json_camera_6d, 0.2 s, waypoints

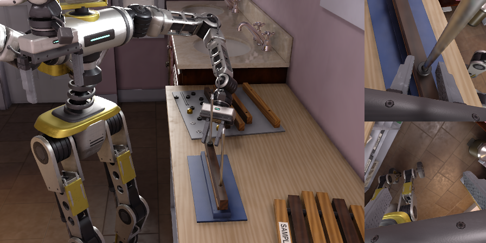R -270 -72 885, -1 89 46, -62 35 -70, 110. L 93 65 1370, -28 92 -26, -92 -19 34, 34. Base. Camera 778, 1 -89 -46
{"right": {"position": [-0.270, -0.072, 0.885], "rotation": [0.785, 0.287, -0.550, -0.620, 0.355, -0.700], "gripper": 0.110}, "left": {"position": [0.093, 0.065, 1.370], "rotation": [-0.270, -0.335, -0.903, -0.920, -0.186, 0.344], "gripper": 0.034}, "base": [0.000, 0.000, 0.000]}

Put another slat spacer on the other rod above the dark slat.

{"right": {"position": [-0.270, -0.072, 0.884], "rotation": [0.785, 0.287, -0.550, -0.620, 0.354, -0.700], "gripper": 0.110}, "left": {"position": [0.093, 0.064, 1.369], "rotation": [-0.270, -0.335, -0.903, -0.920, -0.185, 0.344], "gripper": 0.034}, "base": [0.000, 0.000, 0.000]}
